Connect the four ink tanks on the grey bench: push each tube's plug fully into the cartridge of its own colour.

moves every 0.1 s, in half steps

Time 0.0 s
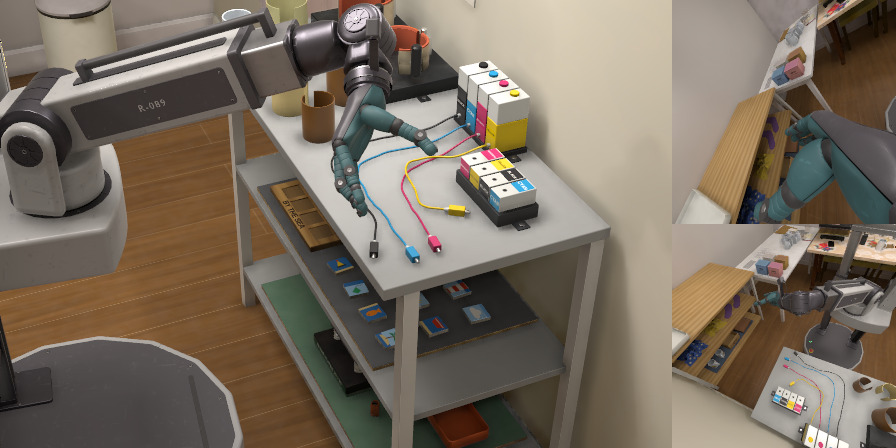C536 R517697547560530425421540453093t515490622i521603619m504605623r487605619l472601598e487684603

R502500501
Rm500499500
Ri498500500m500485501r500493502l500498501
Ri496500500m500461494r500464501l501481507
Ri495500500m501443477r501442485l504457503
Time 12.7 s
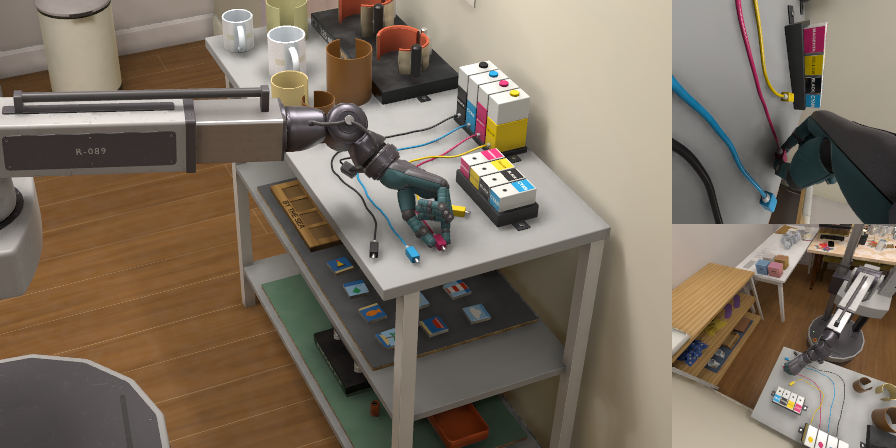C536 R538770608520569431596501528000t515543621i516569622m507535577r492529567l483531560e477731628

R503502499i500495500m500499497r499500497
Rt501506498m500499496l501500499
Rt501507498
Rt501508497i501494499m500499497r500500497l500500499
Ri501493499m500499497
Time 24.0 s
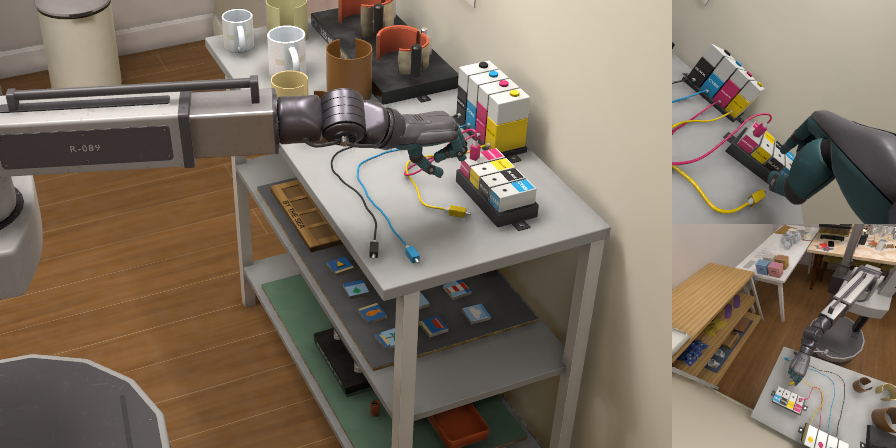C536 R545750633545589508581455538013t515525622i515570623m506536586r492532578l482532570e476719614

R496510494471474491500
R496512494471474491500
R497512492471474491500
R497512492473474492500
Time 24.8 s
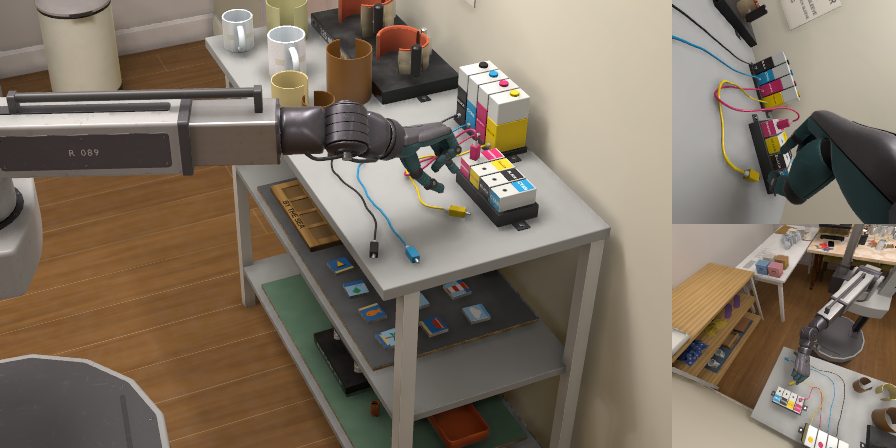C536 R544755631556582492555470578013t515525622i515570623m506536586r492532578l482532570e477721610

R497518497471474491500
R497520497471474491500
R499520497473474492500
R499520497473474492500
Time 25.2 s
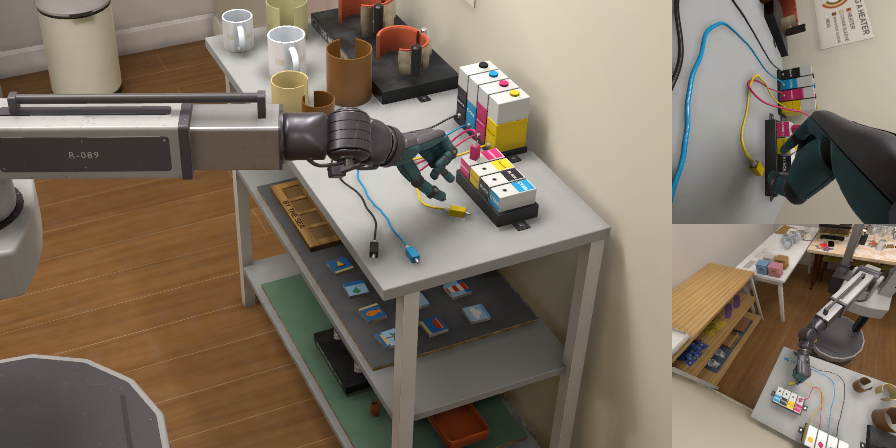C536 R543759630564575486535487593013t515525622i515570623m506536586r492532578l482532570e478723610

R499518497475476492500
R499516497479480494500
R501512498484486496500
R500508500490492498500
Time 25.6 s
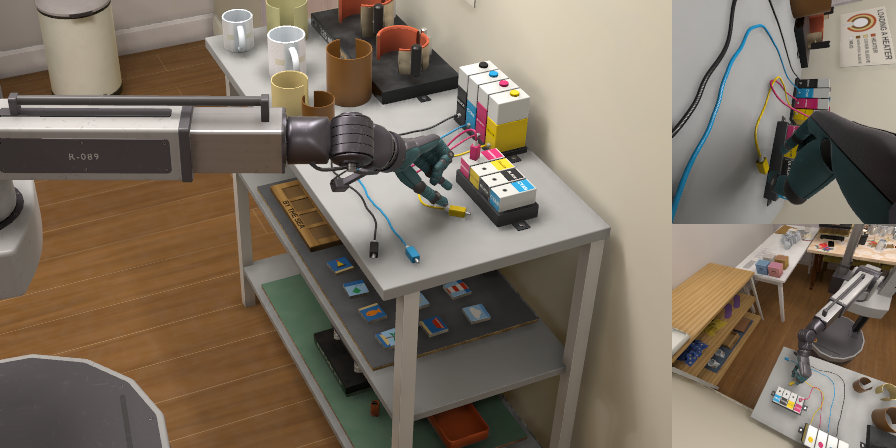C536 R543762630570570485522499597013t515525622i515570623m506536586r492532578l482532570e479724609

hold
R502502501
R502500501500500500500
hold
R503502499
R512508498500504500500
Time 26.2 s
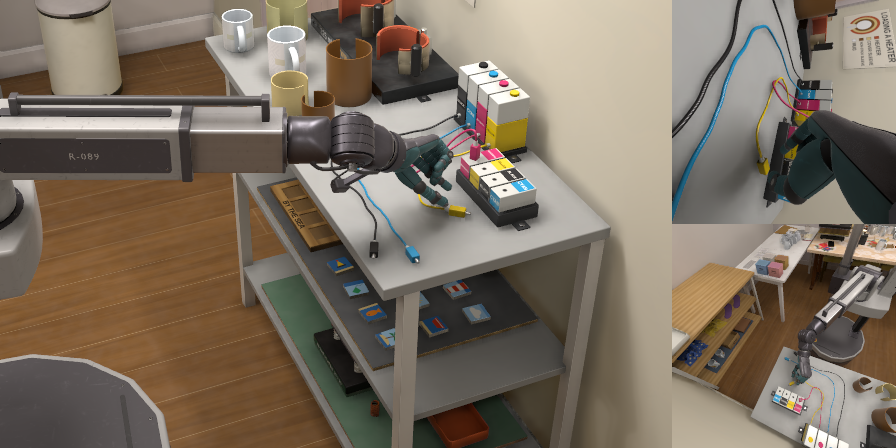C536 R543762630570570484522500598013t515525622i515570623m506536586r492532578l482532570e480725610

R519516497501510498500t500501501i500497500
R520526497501512498500t500501500i500496500
R518534498500512500500t500506499i501491499m500500499r500499499l501500499
R513528501500508500500t500502500i500499500m500501501r500499500l500500501
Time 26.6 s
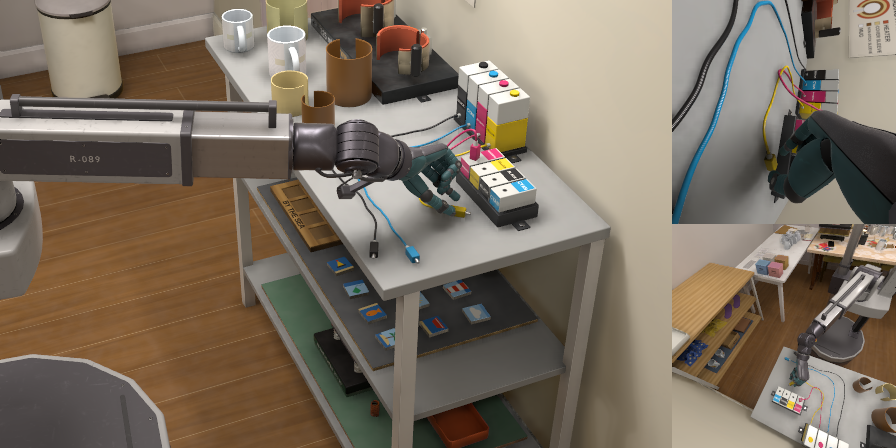C536 R547767629569570479529500596009t515527622i515565623m507536586r492532578l482532570e482729611

R504520500498504499500t500501500
R501510498
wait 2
Rt500502500i500496499
Rt500504500i501495499
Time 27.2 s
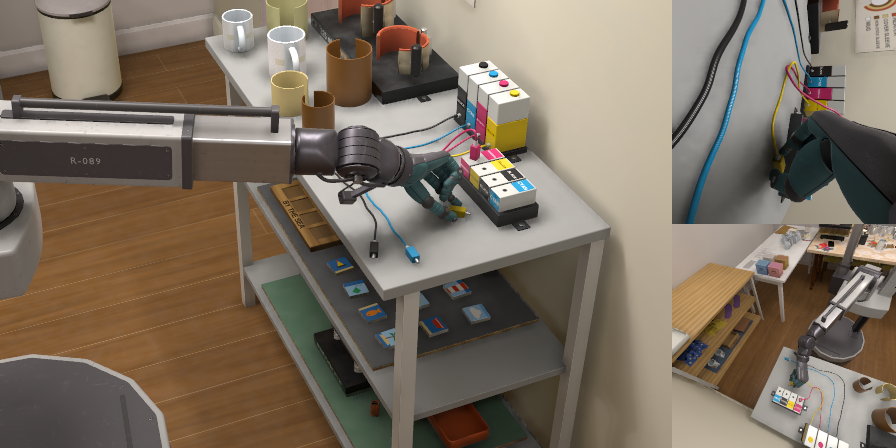C536 R547770629569569477531501595008t515529622i515566623m506537587r492531578l482532571e482731612

Ri500497500
Rt501504500i500502500
Rt501504500i500502500
Ri500498500
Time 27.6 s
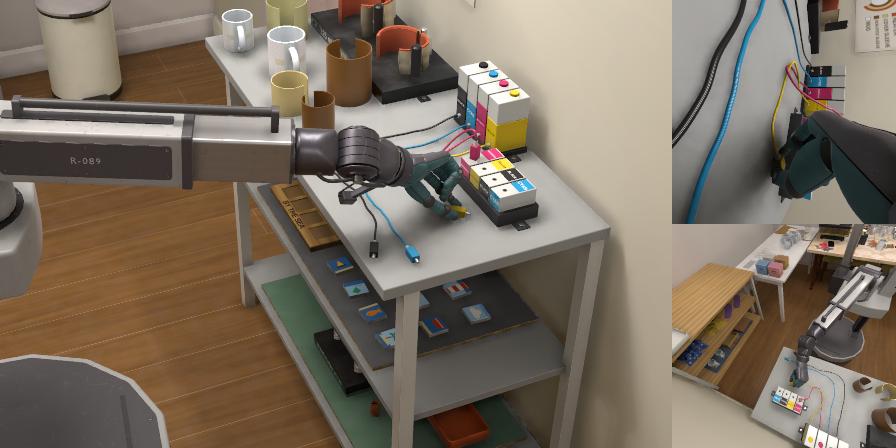C536 R547770629569569478531500595002t515534622i516564622m506537587r492531578l482532571e482731612

Rt500504500i500499500
Rt500504500i500501500
Ri500498500
Rt501499500i501496499
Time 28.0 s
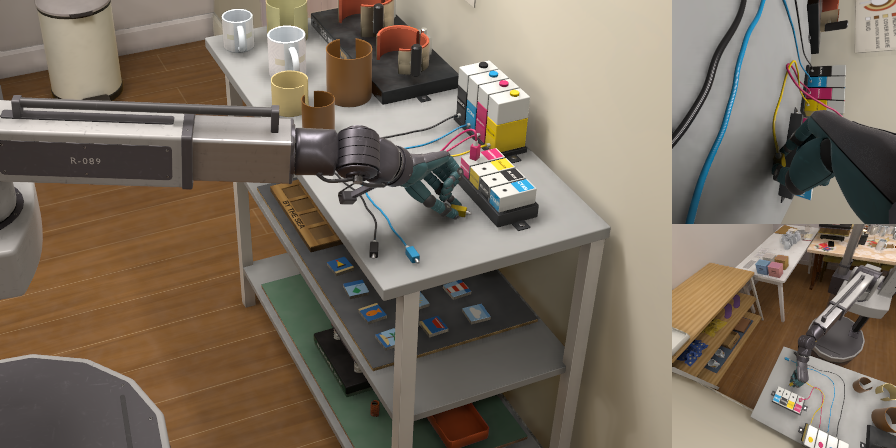C536 R547770629569569478531500595000t514536622i516563622m506537587r492531578l482532571e482731612

Rt501500500i500499500
Rt501507498i501495499m500499498r500500498l501500499
Rt502513495i501490498m500498496r500499496l502500497
Rt502516494i502486497m500498496l502499496
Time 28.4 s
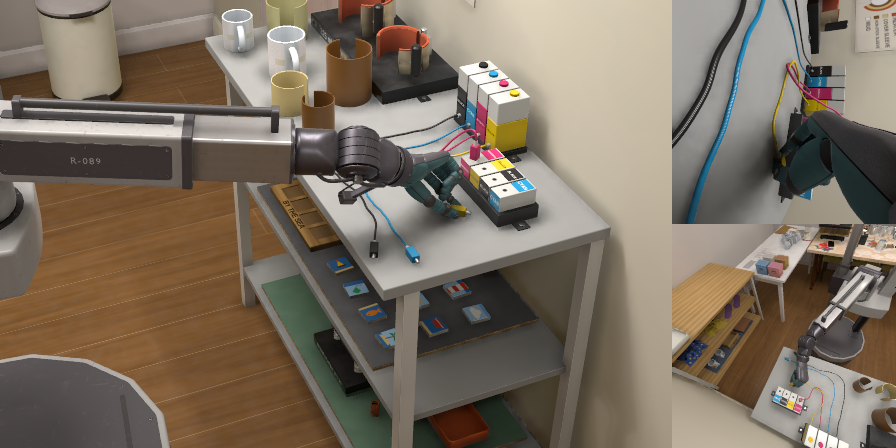C536 R547770629569569478531500595000t515538621i516562622m507535585r492531576l482532568e482731612

Rt502512495i502488497m500498496r500499496l502499496
Rt501507498i501493499m500498496r500499496l502499496
Rt501506498i501495499m500498496r500499496l501499496
Rm500499496r500499496l501500497
Rm500499496r500499496
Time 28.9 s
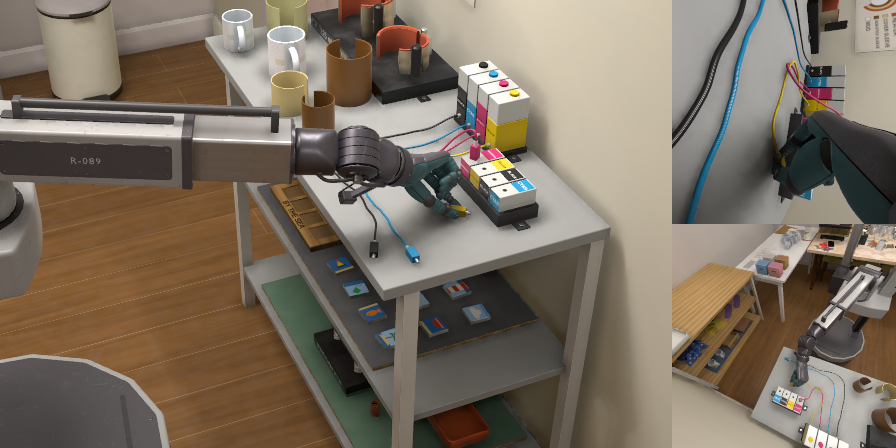C536 R547770629569569478531500595000t515537622i516561622m506533580r492529572l483530563e482731612

R502494501502502501500m500499496r500499496l500501498
R502482501504504501500
R502472501510508502500i500495499m500500497r500500497
R503470499518516503500
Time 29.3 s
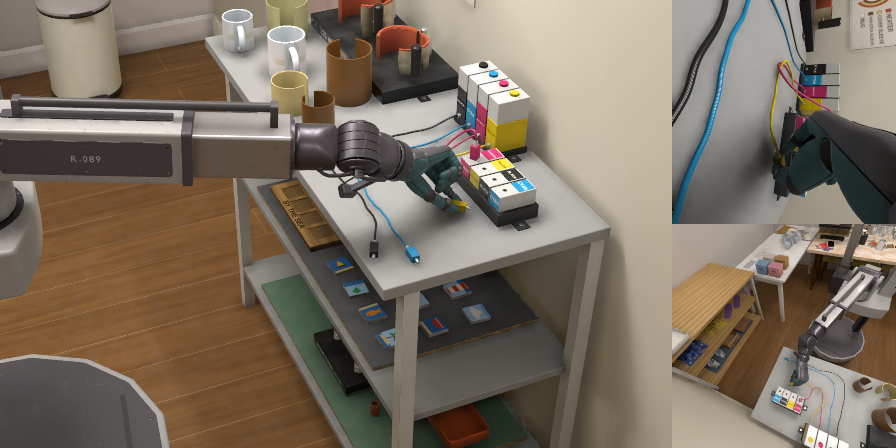C536 R548766629567570478534497594000t515537622i516562622m507532576r492528568l483531560e482729612

R504468500526522506500
R504466500528524507500
R504466501528526507500
R506470502529526507500
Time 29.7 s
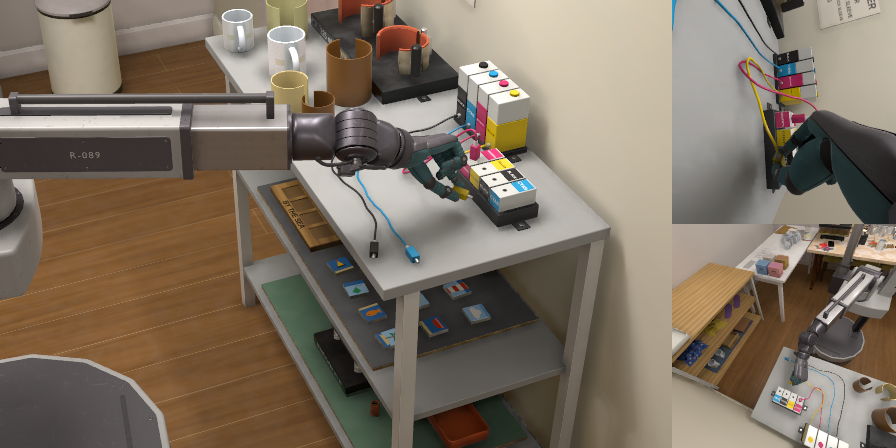C536 R548760629561577481550482585000t515537622i516562622m507533574r492529568l483531560e481724612

R507472503530526505500
R507472503528526505500
R506474502528526507500
R507476503528524507500
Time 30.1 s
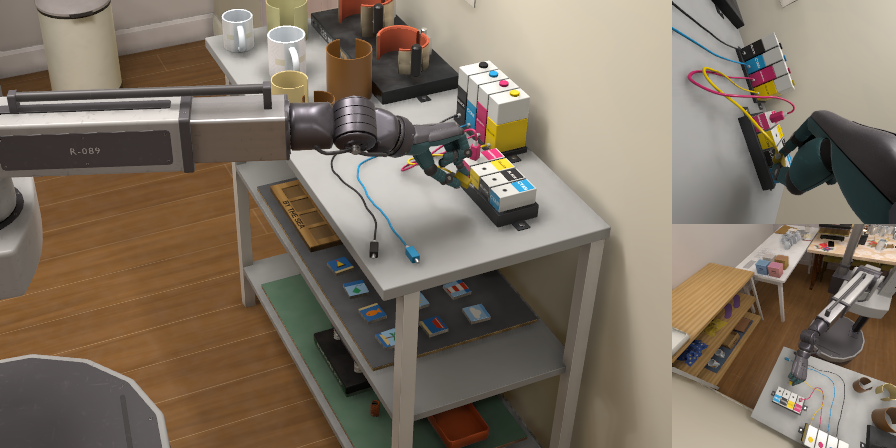C536 R549755630555582487563469571000t515537622i516562622m507533574r492529568l483531560e480721614

R507478503528524507500
R507480503530526505500
R507480505530526505500
R509482506528526507500
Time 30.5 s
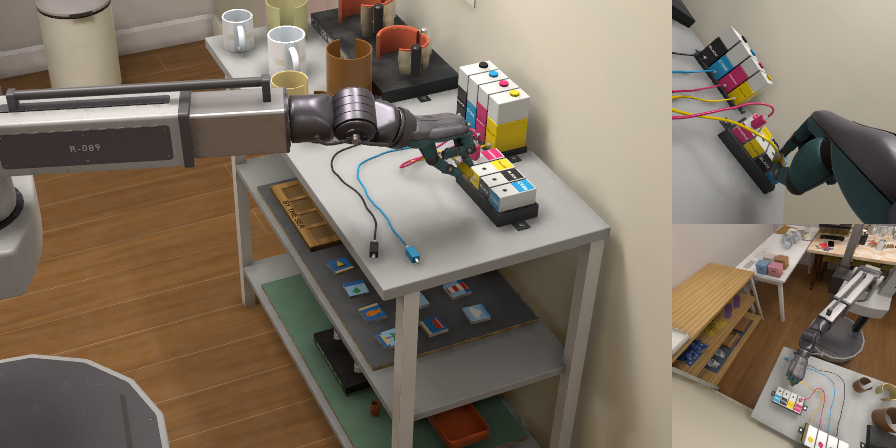C536 R550750631549587497578458547000t515537622i516562622m507533574r492529568l483531560e480718615

R509484506528526507500
R509488506529526507500
R509490506529526507500
R509490504528526507500
